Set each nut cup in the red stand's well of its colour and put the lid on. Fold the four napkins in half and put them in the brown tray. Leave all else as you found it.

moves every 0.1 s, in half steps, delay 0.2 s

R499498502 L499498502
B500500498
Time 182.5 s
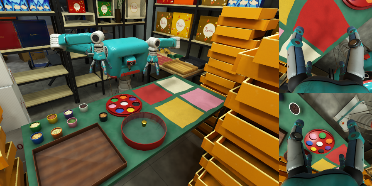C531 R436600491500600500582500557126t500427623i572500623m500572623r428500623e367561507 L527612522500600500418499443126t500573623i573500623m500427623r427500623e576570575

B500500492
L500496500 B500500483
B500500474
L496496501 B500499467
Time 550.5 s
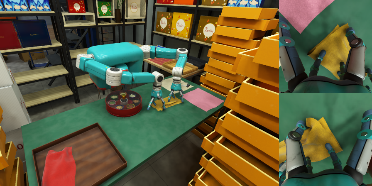C531 R536658471506600492426510566063t500430623i596500608m500508621r417500619e465595453 L576658497506599491563490423064t500570623i597500608m500493622r425500622e595593570

R488500516 L488498516
R488500516 L488498516
R489500514 L491498513
R491500511 L493498511
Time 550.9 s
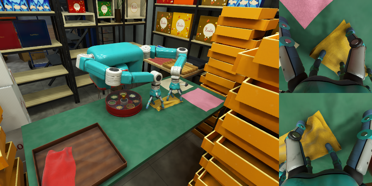C531 R534658474506599492426510567064t500430623i596500608m500508621r417500619e464594453 L573658500506599491563490423064t500570623i597500608m500493622r425500622e595593573

R494500508 L494498508
R495500506 L495498506
R497498505
L499498502
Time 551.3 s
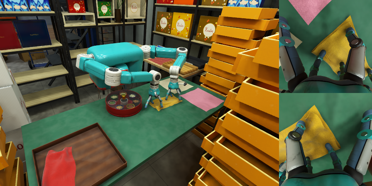C531 R532658476506600492426510566063t500430623i596500608m500507621r417500619e463594452 L572658503506599491563490423064t500570623i597500608m500493622r425500622e595592574

hold
hold
R499488502 L499484502
R499476502 L499470502
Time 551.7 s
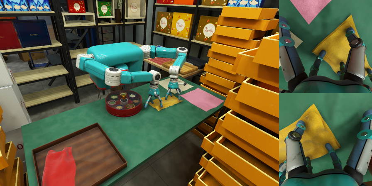C531 R532658477506600492426510566063t500430623i596500608m500507621r417500619e463594452 L572658503506599491563490423064t500570623i597500608m500493622r425500622e595592574

R501466498500496500500 L500460508502506499500
R503462495501492502500 L503458516502512499500
R503472495501486502500 L503468522502520501500
R501484498501480502500 L504482526502524501500
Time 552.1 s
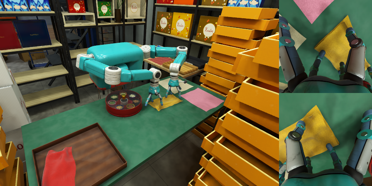C531 R532654477506600492424509565067t500430623i596500608m500511623r417500619e463592452 L572652504506600492560490421066t500570623i597500608m500491623r425500622e595590575

R499492498501486502500 L503492518502518501500
R500496500
hold
hold
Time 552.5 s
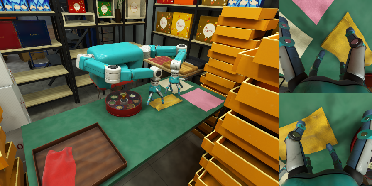C531 R532651476505600493418508557067t500430623i596500608m500511623r417500619e463590452 L573649508504600493549492413066t500570623i597500608m500491623r425500622e596587580

R500494500501488502500t500507500i500500501m500513501r487500489 L500494515502512499500t500492500i500500501m500487501r479500487
R501492498502478501500t500521500m500523500 L502492527504526501500t500479500m500478500
R503492495503476503500t500521500 L503490530504530501500t500479500
R503494495503476503500t500517499i499500501 L505490530502530501500t500483500
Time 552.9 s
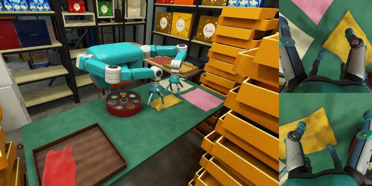C531 R533650476504600494415507552068t500435624i597500607m500517624r413500616e463590452 L573648510503600494544493410067t500565624i597500608m500485623r414500617e596587581

R503492495501474504500t500512500 L505492530502530501500t500487500
R501492496501474504500t500511500 L503492530504530501500t500489500
R501492496502476501500t500502500m500496499 L503490530504530501500t500488499
R503494495502476501500t500510498i498500502m500483495r498500498 L503490530504530501500t500497499i499500501m500505499
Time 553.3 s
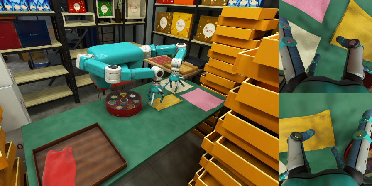C531 R533649474503600497406504535062t500458623i596500608m500534623r408500612e464590452 L574647516502600496522496403059t500542624i596500608m500469623r404500609e595585587

R503494495501476504500t500503499i499500500m500499499r496500496 L503492530504530501500t500490497i496500503m500518494r502500502e497484524
R503494495501476504500t500504500m500506501 L503494530504530501500t500497499i499500500m500503499r500500499
R503496495502474501500t500500501i502500498 L500494529502530501500t500498501i501500499m500494502
R503498495502474501500i502500498 L498498528502530501500m500489503
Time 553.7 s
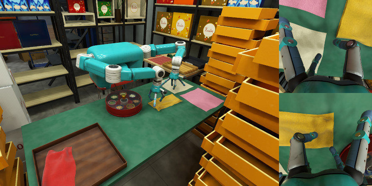C531 R534648473501600499402501518048t500465622i594500610m500527621r408500612e464590453 L575646523501600499500499400040t500532622i594500610m500478620r405500609e595583592

R503498497500474500500i502500498 L497500524500530500500r498500498
R502498499499476498500i502500498 L494500523500530500500r498500498
R499498498499476498500i502500498 L492502523500530500500r498500498
R499498496500476500500i502500498 L492502523500530500500
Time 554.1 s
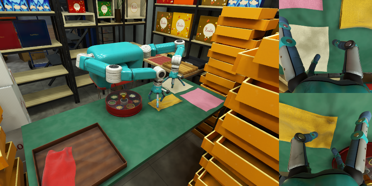C531 R535649472501600500400501498055t500465623i593500612m500534623r408500612e465590454 L574646528500600500477500403049t500532623i596500608m500469623r407500611e594581597

R501498498500474500500 L494502523500530500500r498500498
R502500499501474498500i504500496 L494502523500532500500r498500498
R502500499501476498500 L492502523500530500500r498500498
R499500498499476498500 L492502523500530500500
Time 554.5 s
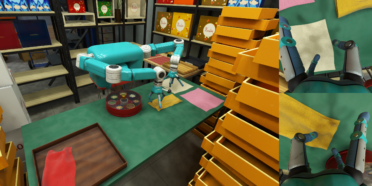C531 R535649471501600500402501479055t500465623i591500613m500534623r408500612e464590453 L573647533500600500456500410050t500532623i596500608m500468623r409500613e593580601

R500500500499474498500 L495502525500530500500
R499500498499474498500 L492502523501530502500r496500497
R501500498502476499500 L492502523501530502500
R501500498502476499500 L494504523500530500500
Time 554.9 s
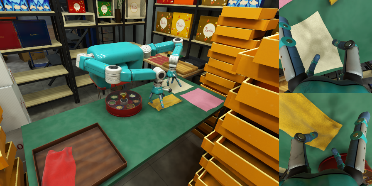C531 R535650471503600501408503461055t500465623i592500612m500534623r408500612e464591453 L572648538500600500436500423050t500532623i596500608m500468623r410500614e592579606

R500500500499478498500 L496502520500526500500r497500497
R500498500499482498500 L494500516500522500500r497500497
R498498501500488500500 L495500512500514500500r497500497
R498498501500494500500 L498500507500508500500
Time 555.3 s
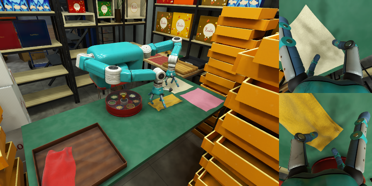C531 R535650470503600502416504446055t500465623i592500612m500534623r408500612e464592453 L571649542500600500422500438050t500532623i596500608m500468623r407500611e590578610

L499498504500504500500
hold
hold
R501502502
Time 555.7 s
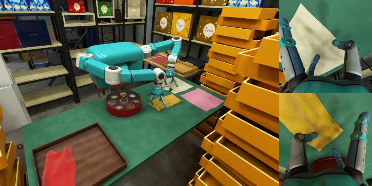C531 R535650470503600502418504443055t500465623i592500612m500534623r408500612e464592452 L570649543500600500418500443050t500532623i596500608m500468623r407500611e590578611

R501506502
R499512504499498502500
R499518504 L498498501
R499522504
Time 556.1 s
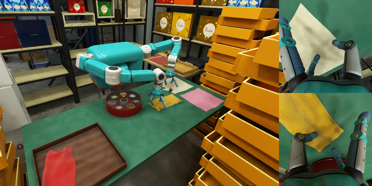C531 R535652470503600502418504443055t500465623i592500612m500534623r408500612e464592453 L570649543500600500418500442050t500532623i596500608m500468623r407500611e590577611

R499522502
R500520500
R500516500
R499510502
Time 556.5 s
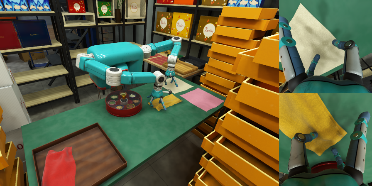C531 R535657471502600502418503442055t500465623i592500612m500534623r408500612e464595454 L570649543500600500418500442050t500532623i596500608m500468623r407500611e590578611

R499504502
hold
R499504502m500501501
hold
hold
